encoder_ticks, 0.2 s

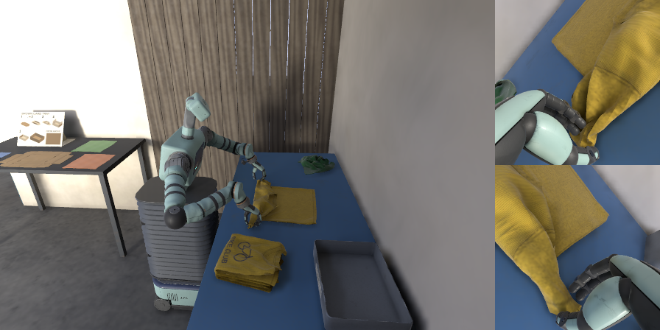R joints 25 76 -15 129 82 -89 74, 445 -310 28, -14 0 -99, 99 5 -14, 26, tips 13 20 104, 18 59 105, 3 59 105. L joints 49 49 -38 131 82 -125 108, 449 149 27, -13 1 -99, -99 5 13, 26, tips 13 -20 104, 17 -58 105, 4 -59 105. Torso joints 167. Base. Camera 550 -1417 848, -10 90 -42, 100 10 -2
2327,2918,1874,3519,2980,1034,2892,26,13,20,104,18,59,105,3,59,105,2606,2602,1619,3540,2986,627,3276,26,13,-20,104,17,-58,105,4,-59,105,167,0,0,2048

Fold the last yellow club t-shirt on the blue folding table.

2328,2918,1874,3518,2980,1034,2892,26,13,20,105,18,58,105,3,59,105,2606,2601,1619,3540,2986,627,3276,26,13,-20,104,17,-58,105,3,-59,105,167,0,0,2048
